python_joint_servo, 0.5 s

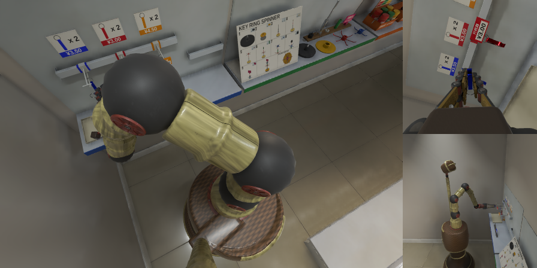R joints -35 2 47 108 49 -74 52, 637 175 260, 98 -21 0, -8 -35 -93, 11. Torso joints 155. Base. Camera 26 156 826, 36 -28 -89, -61 -79 0
arm.servo_j([-0.604, 0.028, 0.822, 1.883, 0.855, -1.297, 0.899])
arm.gripper.move(0.011)
torso.move(0.155)
base.move(0.000, 0.000, 0.000)

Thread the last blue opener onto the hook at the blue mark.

arm.servo_j([-0.530, 0.052, 0.819, 1.806, 0.796, -1.232, 1.048])
arm.gripper.move(0.000)
